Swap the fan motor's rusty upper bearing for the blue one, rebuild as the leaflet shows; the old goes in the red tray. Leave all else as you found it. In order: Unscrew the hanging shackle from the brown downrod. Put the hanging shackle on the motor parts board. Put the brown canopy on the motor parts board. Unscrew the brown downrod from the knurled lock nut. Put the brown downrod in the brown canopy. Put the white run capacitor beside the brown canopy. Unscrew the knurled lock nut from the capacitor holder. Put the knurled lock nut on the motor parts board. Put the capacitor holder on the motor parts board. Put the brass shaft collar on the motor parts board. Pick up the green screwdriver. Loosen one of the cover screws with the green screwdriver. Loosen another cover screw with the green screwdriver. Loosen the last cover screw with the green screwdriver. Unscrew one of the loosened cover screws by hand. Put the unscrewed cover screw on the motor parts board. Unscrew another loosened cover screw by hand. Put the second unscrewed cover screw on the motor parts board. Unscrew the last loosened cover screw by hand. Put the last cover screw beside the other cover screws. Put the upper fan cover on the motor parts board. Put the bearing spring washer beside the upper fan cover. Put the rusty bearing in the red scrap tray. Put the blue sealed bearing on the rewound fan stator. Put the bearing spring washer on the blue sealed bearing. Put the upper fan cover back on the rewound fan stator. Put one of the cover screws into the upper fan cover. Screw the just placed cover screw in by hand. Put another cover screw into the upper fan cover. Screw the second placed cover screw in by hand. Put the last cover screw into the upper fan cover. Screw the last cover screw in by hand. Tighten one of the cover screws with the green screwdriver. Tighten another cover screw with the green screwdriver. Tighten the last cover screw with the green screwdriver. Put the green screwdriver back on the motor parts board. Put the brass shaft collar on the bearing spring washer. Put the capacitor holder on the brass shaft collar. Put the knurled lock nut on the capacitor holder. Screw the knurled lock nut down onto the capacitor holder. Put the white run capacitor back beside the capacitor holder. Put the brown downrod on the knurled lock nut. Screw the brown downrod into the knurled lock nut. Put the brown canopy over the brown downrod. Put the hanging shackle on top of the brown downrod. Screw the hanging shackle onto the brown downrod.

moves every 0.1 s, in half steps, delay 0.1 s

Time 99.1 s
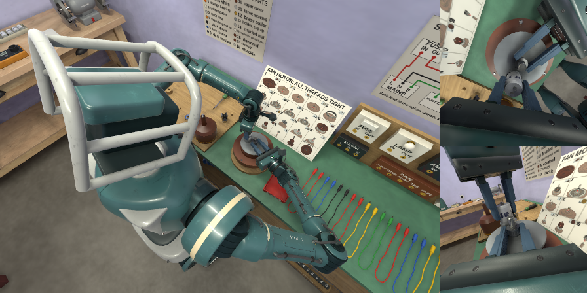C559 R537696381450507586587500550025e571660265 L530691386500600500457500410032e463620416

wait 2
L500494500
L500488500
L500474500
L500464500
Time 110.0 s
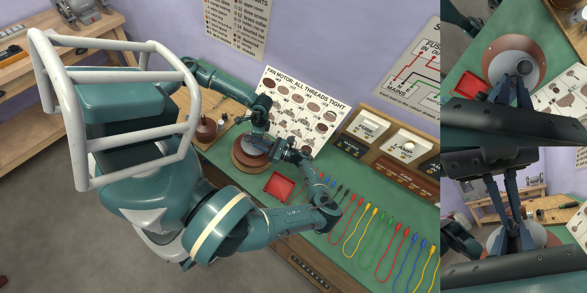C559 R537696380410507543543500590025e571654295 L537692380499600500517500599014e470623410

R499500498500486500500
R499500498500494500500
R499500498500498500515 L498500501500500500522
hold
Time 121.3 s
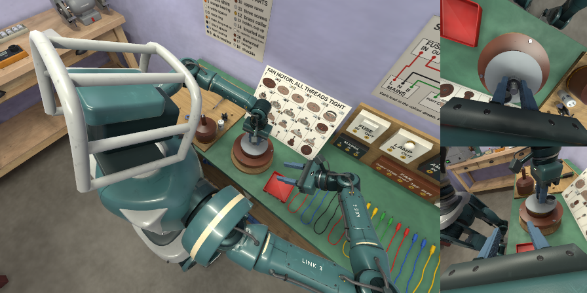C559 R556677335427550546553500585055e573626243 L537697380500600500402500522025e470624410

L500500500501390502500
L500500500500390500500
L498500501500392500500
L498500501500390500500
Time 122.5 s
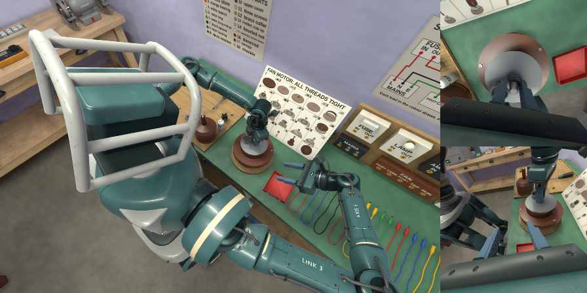C559 R556677335427550546553500585055e574625243 L537697380500600500552500415025e471622410

L500500500500390500500e504488495
Re499506498 L500500500501390502500
L500500500501390502500
L500500500500392500500
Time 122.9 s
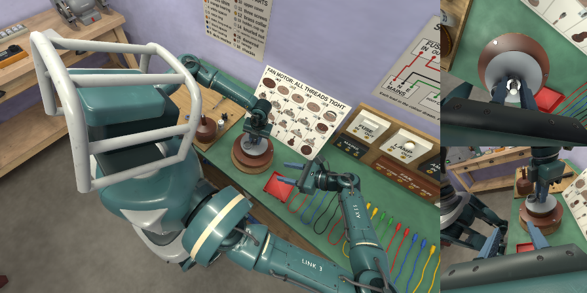C559 R556677335427550546553500585055e573626243 L537697380499600500599501490025e472620409

L498500501500390500500
L500500500500390500500
L500500500500390500500
L500500500500398500500
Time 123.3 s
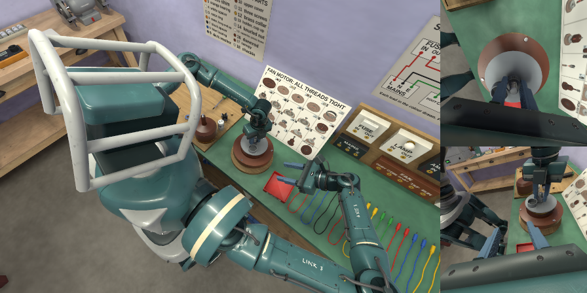C559 R556677335427550546553500585055e573626243 L537697380500600500582500557025e472618408

L500500500500436500500
hold
L500500500500496500500
hold
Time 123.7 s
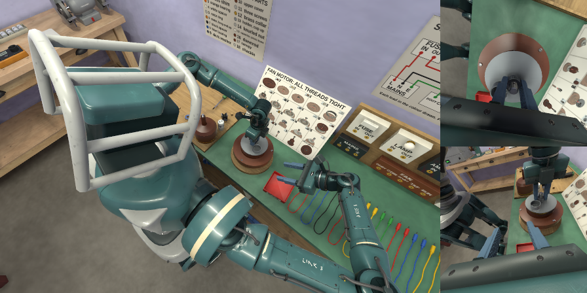C559 R556677335427550546553500585055e573626243 L537697380500600500562500578025e472618408

hold
L500500500500546500515
L500500500500590500510
L500500500500608500500
L500500500500610500500
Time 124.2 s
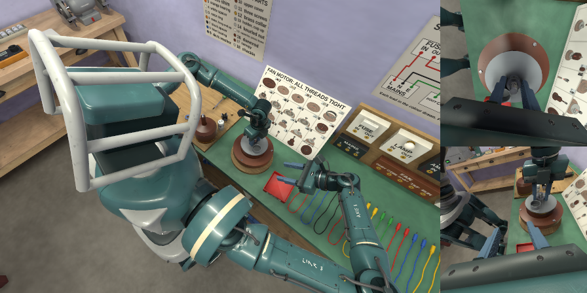C559 R556677335427550546553500585055e573626243 L537697380500600500593500536035e472619409

L500498500500610500500
L500500500500610500500
L500500500498610501500
L500500500498610501500
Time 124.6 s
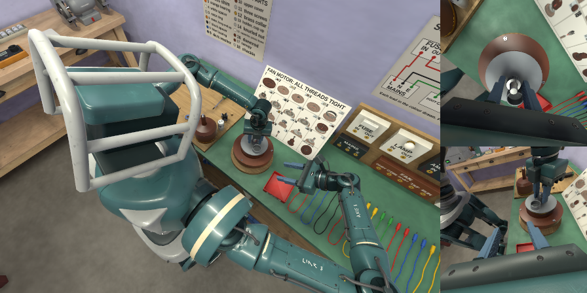C559 R556677335427550546553500585055e573626243 L537697380500600500594500467035e471621409

L500500500499610498500
L500500500499610498500
L500500500500610500500
L500500500500608500500
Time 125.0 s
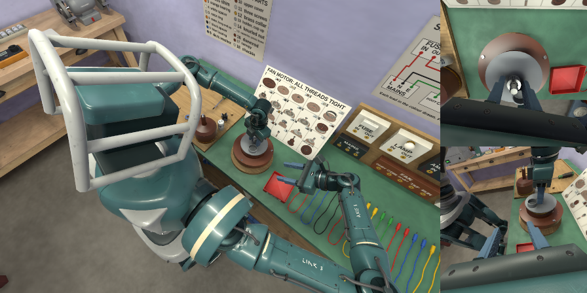C559 R556677335427550546553500585055e573626243 L537696380500600500540500408035e471623410

L500500500500608500500
L500500500499610498500
L500500500499608498500
L500500500500610500500
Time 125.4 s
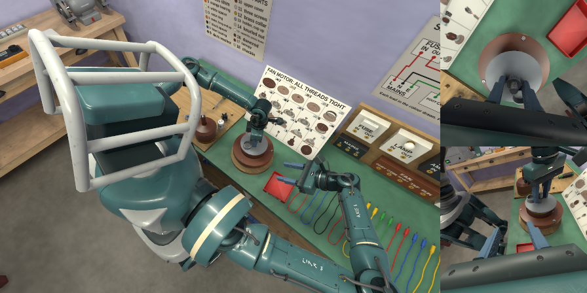C559 R556677335427550546553500585055e573626243 L537697380500600500461500408035e470624410

L500500500500610500500
L500500500500610500500
L500502500500610500500
L500502500500608500500
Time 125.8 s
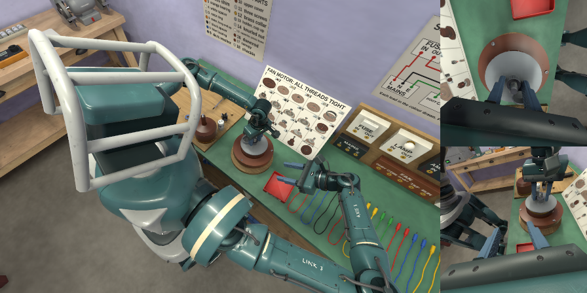C559 R556677335427550546553500585055e573626243 L537697380500600500406500465035e470625410

L500500500500610500500
L500498500498608501500
L500500500498610501500e500494500
L500500500500610500500
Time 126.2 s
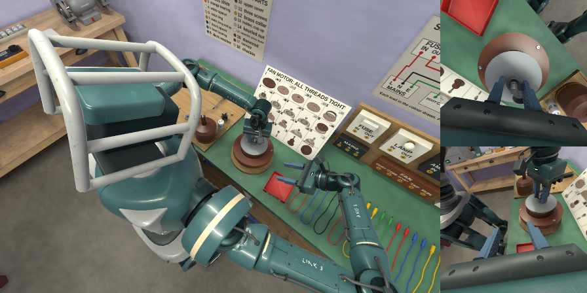C559 R556677335427550546553500585055e573626243 L537697380499600499410500544035e470625410

L500500500499612498500
L500500500500610500500
L501500502500610500500
L502500499500594500484
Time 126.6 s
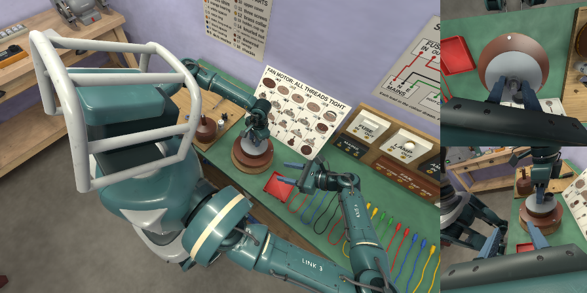C559 R556677335427550546553500585055e573626242 L537697380500600500471500596035e470625410

L500500500500518500500
L500500500500438500500
L500500500500398500500
L500500500500390500500
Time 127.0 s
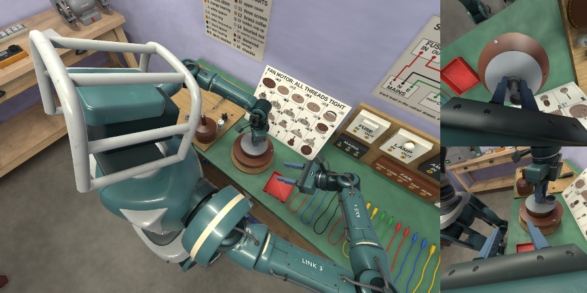C559 R556677335427550546553500585055e573626242 L537697380500600500468500595026e470626410

L500500500500390500500
L500500500500392500490
L500500500500390500500e502492499
L500500500500390500500
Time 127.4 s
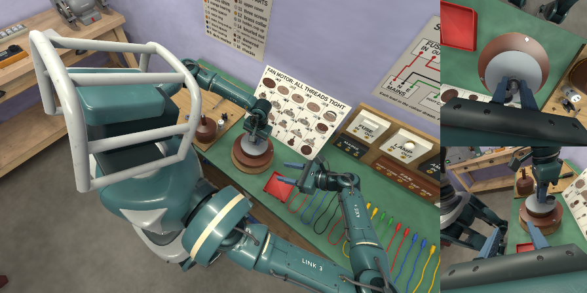C559 R556677335427550546553500585055e573626243 L537697380500600500409500541025e470625410

L500500500501390502500
L500500500501390502500
L498500501500390500500
L498500501500388500500
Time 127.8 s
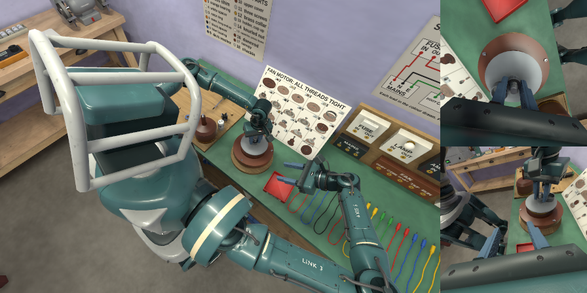C559 R556677335427550546553500585055e573626243 L537697380499600500408499462025e470624410

L500500500501392502500
L500500500501390502500
L500500500501388502500
L498500501500388500500e500490500
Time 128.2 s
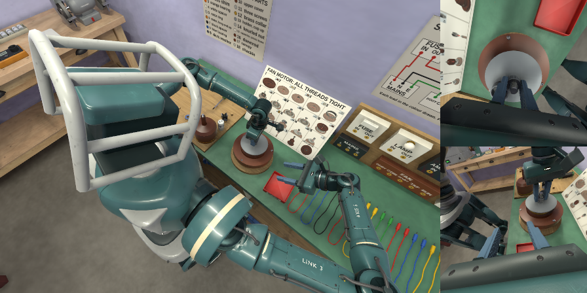C559 R556677335427550546553500585055e573626243 L537696380500600500474499403025e470624410

L498500501500390500500
L500500500501390502500
L500500500501390502500
L500500500501390502500
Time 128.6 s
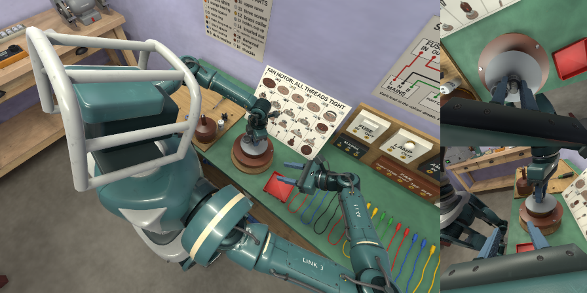C559 R556677335427550546553500585055e574625243 L537696380500600500553500415025e471622410

L500500500500390500500
L500500500500388500500e504486495
L500500500501392502500
L500500500501390502500
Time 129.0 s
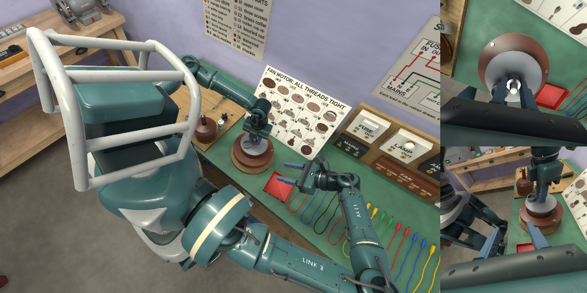C559 R556678335427550546553500585055e573626242 L537696380500600500595500470025e471620409

L500500500500392500500
L498500501500390500500
L500500500500390500500
L500500500501396502500
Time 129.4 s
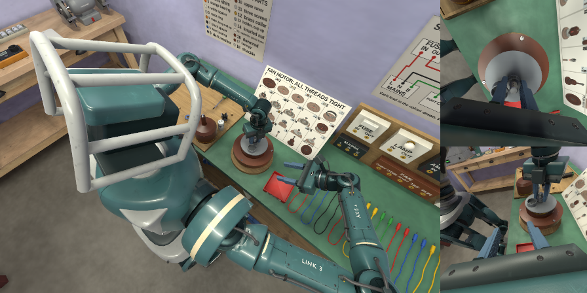C559 R556677335427550546553500585055e573626242 L537696380500600500582500557025e471619409

L500500500501434502500
L500500500500476500500
hold
hold
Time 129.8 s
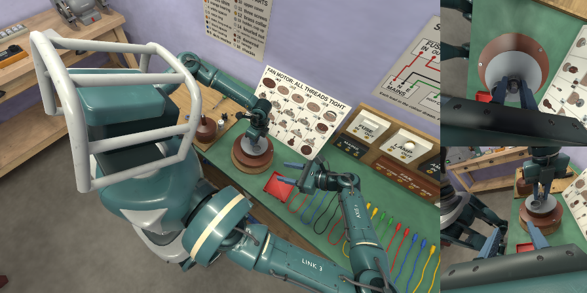C559 R556677335427550546553500585055e573626242 L537696380500600500562500578025e472618408

L500500500500546500514
L500500500500592500510
L500500500498610501500
L500500500498608501500
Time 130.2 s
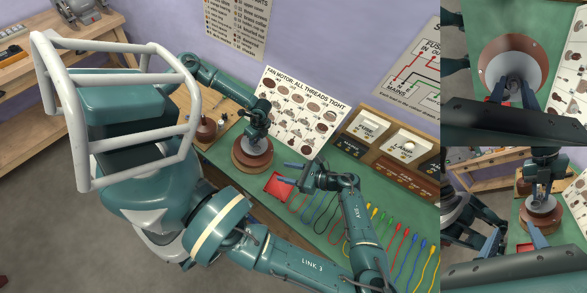C559 R556677335427550546553500585055e573626242 L537696380500600500589500545035e471619409

L500500500500608500500
L500500500499610498500
L500500500499612498500
L500500500500610500500
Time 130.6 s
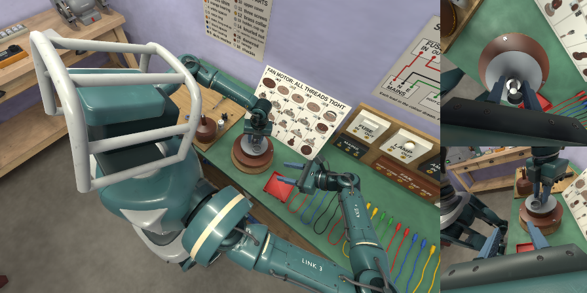C559 R556677335427550546553500585055e573626242 L537696380500600499594500467035e471621409

L500500500500610500500
L500500500500610500500
L500500500499610498500
L500500500499610498500
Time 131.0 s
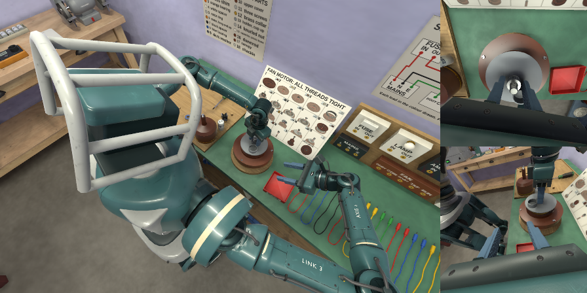C559 R556677335427550546553500585055e573626242 L537696380500600500530500405035e471623410

L500500500500608500500
L500500500500608500500e502500499
L500500500500608500500
L500500500500610500500
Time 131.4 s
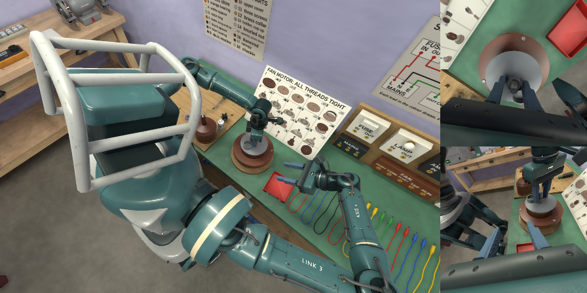C559 R556677335427550546553500585055e573626243 L537696380500600500461500408035e471623410

L500500500500610500500
L500500500500612500500
L500500500498610501500
L500500500498610501500
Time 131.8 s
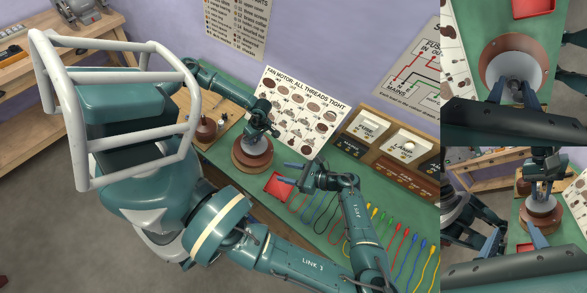C559 R556677335427550546553500585055e573626243 L537696380499600500403499475035e470624410

L500500500499610498500
L500500500499610498500
L500500500500608500500
L500500500500608500500
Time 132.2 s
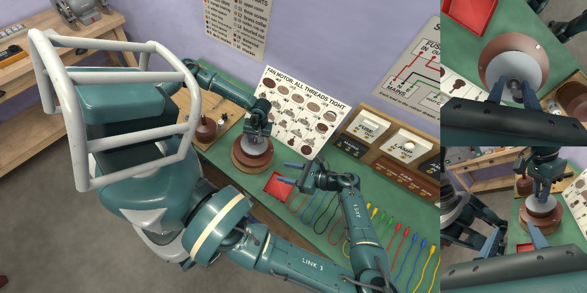C559 R556677335427550546553500585055e573626243 L537696380500600500415500553035e470625410

L500500500500610500500
L500500500500610500500
L500500500500610500500
L500500500500594500483
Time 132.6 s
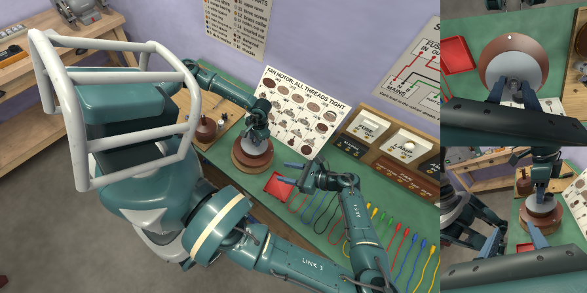C559 R556677335427550546553500585055e573626243 L537696380500600500470500596035e470626410

L501500502500520500500e500496500
L500500500500438500500
L500500500500398500500
L500500500500390500500
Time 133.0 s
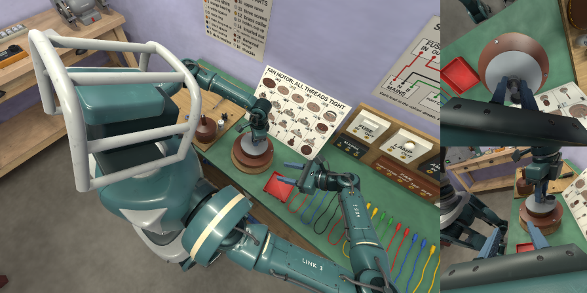C559 R556677335427550546553500585055e573626243 L537696380500600500458500591025e470626410

L500500500500390500500
L500500500501390502490e502490499
L500500500501390502500
L500500500500388500500
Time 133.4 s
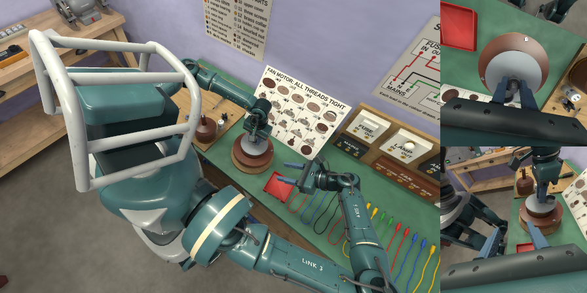C559 R556677335427550546553500585055e573626242 L537696380500600500409500542025e470624410

L498500501500388500500
L498500501500390500500
L500500500501390502500
L500500500501388502500
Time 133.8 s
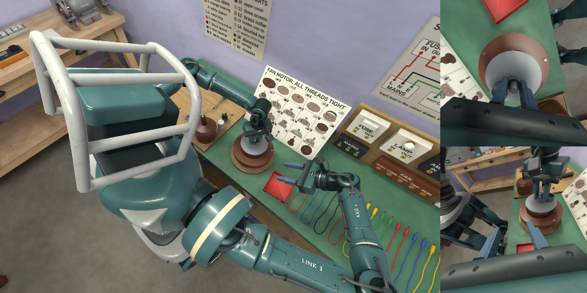C559 R556677335427550546553500585055e573626242 L537696380500600500412500453025e470624410

L500500500500390500500
L498500501500390500500
L500500500500390500500
L500500500501390502500
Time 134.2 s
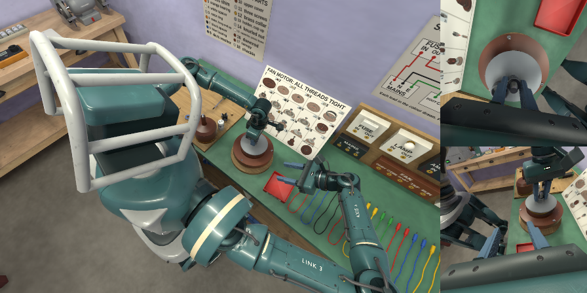C559 R556677335427550546553500585055e573626242 L537696380500600500465500406025e470623410

L500500500501392502500e504488495
L500500500500392500500
L500500500500390500500
L500500500501390502500
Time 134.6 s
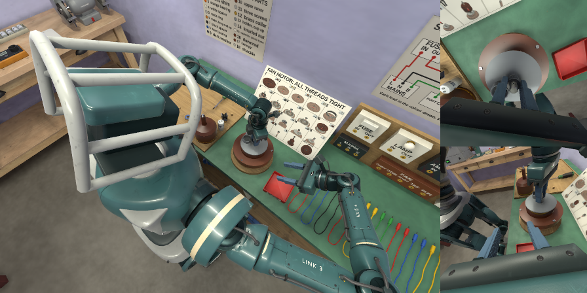C559 R556677335427550546553500585055e573626242 L537696380500600500543500410025e471622410

L500500500501390502500
L500500500500390500500
L500500500500390500500
L500500500500390500500
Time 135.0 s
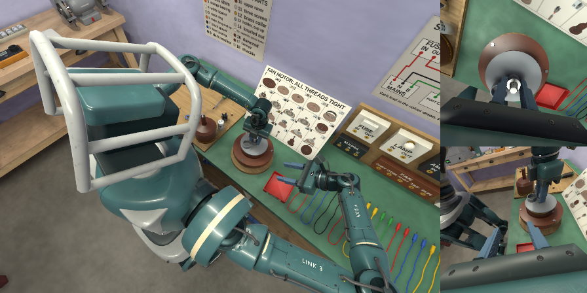C559 R556677335427550546553500585055e573626242 L537696380500600500595500470025e471621409

L500500500501390502500
L500500500501390502500
L500500500500388500500
L500500500500398500500
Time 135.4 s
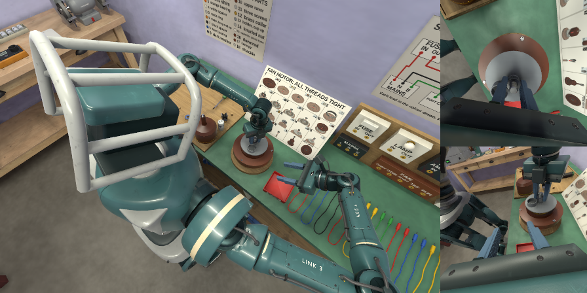C559 R556677335427550546553500585055e573626242 L537696380499600500587501549025e471619409

L498498501500438500500
L500496500500476500500
L500494500
L500494500
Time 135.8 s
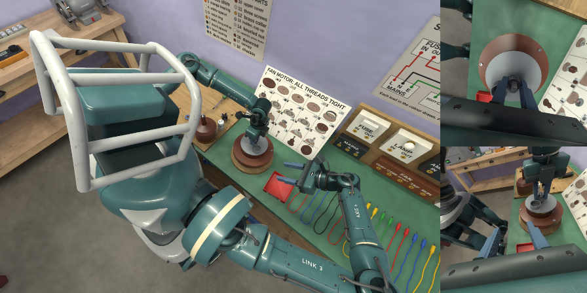C559 R556677335427550546553500585055e573626242 L537696380500600500562501579025e471618409

hold
hold
hold
L500490500
L500476500
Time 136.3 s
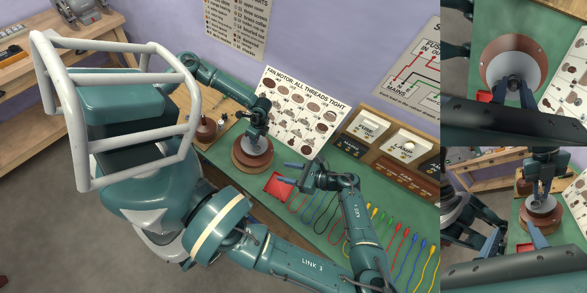C559 R556677335427550546553500585055e573626242 L537695380500600499562501578025e471618409

L500458500
L500448500500502500500
L498456501500504500500
L495472507500510500500
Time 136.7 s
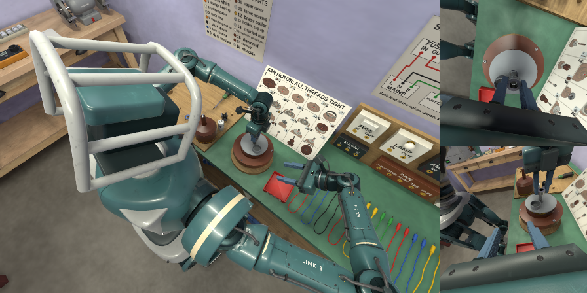C559 R556677335427550546553500585055e573626242 L537686380500600500563500578025e470613409

L482488521500528500500
L468496537500548500500
L457500548500564500500
L453500552500572500500
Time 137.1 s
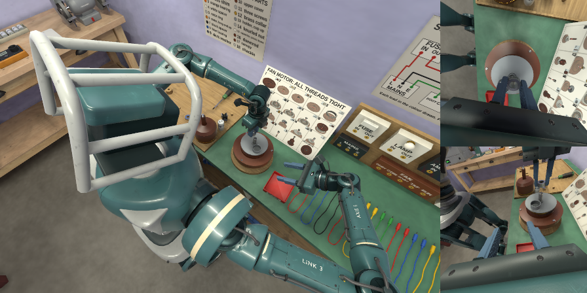C559 R556677335427550546553500585055e573626242 L532683386500600500581500559025e463612415

L451500553500576500500e448498534
L450500556500578500500e444496532
L450502556500576500500
L450500556501576502500
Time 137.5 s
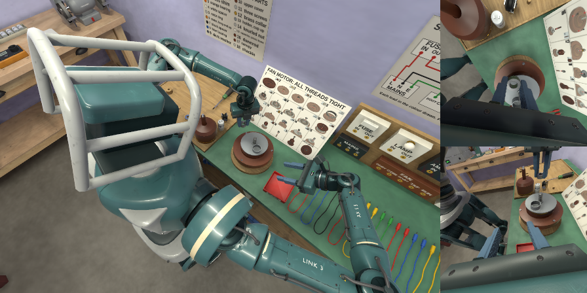C559 R556678335427550546553500585055e573626243 L520684399500600500600500499025e450612422

L452498555501576502500
L451500553500576500500
L451500553498576501500
L450500556500578500500
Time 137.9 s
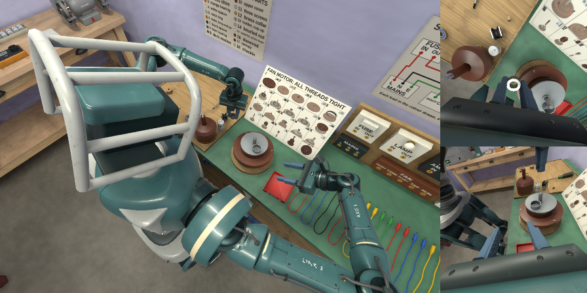C559 R556677335427550546553500585055e573626243 L511683409500600500588500452025e437614427

L452500555500576500500
L450500556500576500500
L450500556500576500500
L450500556500578500500e444502505
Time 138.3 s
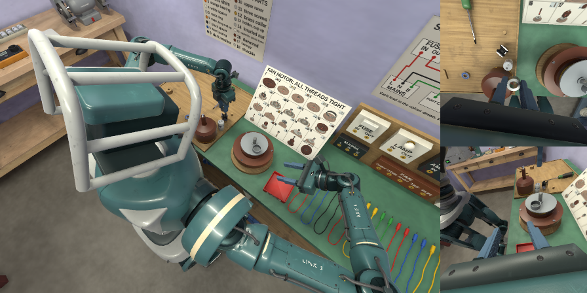C559 R556677335427550546553500585055e573626243 L499683423500600500542500409025e425616429

L449500554500578500500e449498502
L453504552500578500500
L465518541500576500500
L477536528500576500500
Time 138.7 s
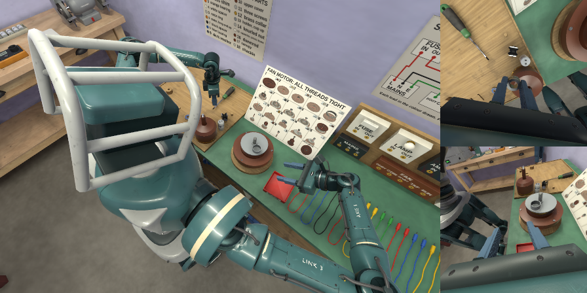C559 R556677335427550546553500585055e573626243 L489685433500600500486500401025e415617429

L487556514500576500500
L495568503500578500500
L500574500500578500500
L502572499500576500500
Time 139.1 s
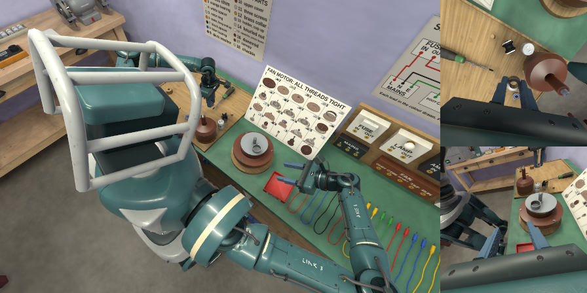C559 R556677335427550546553500585055e573626243 L487699435499600500435499424025e416623430

L500574500500578500500e513526500
L500572500501574497500e518524500
L499570498499562498500
L499570498500548500500
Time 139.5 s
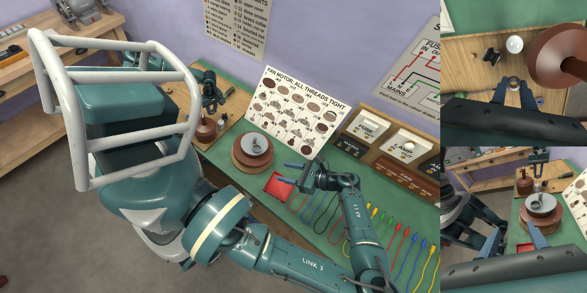C559 R556678335427550546553500585055e573626243 L487715435500600500405500468025e419629430

L500560500500526500500
L500550500500510500500
L501532502
L500516500
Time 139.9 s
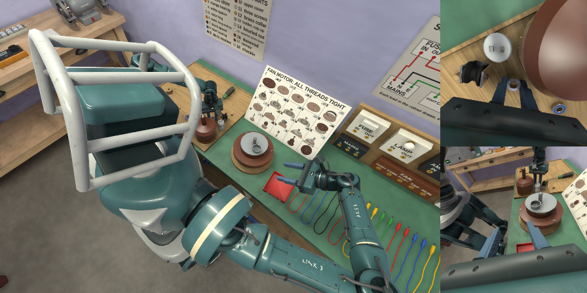C559 R556677335427550546553500585055e573626243 L487725435499600500402499480025e422635429

hold
L499504498500500500500
hold
hold
L499504498500500500515
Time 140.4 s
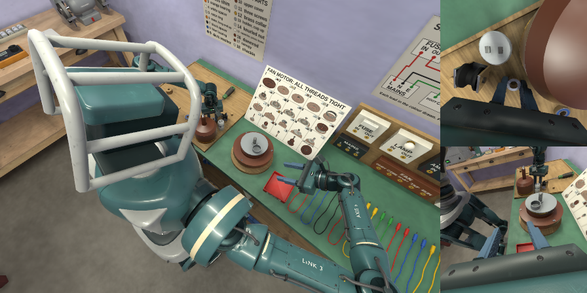C559 R556677335427550546553500585055e573626243 L487726436500600500402500480025e422635429

L499504498500500500510
hold
hold
L500492500
L500478500
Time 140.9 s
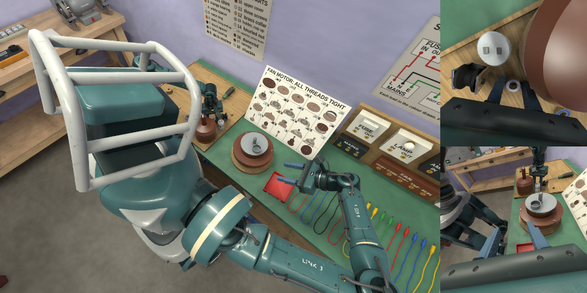C559 R556677335427550546553500585055e573626243 L487726435500600500402500480035e422635429

L500466500
L502460499
L504452495500500500519
L507436492
